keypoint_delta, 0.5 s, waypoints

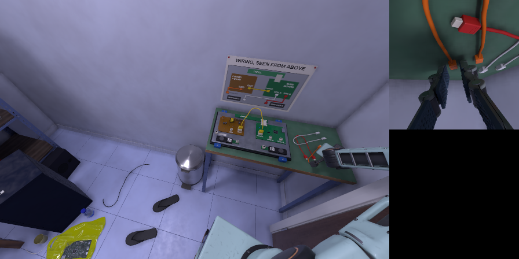R 705 713 429, 60 64 48, -62 0 78, 21. Base. Camera 739, 0 78 63, 100 0 0

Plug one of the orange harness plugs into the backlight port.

R503507504 B500500500
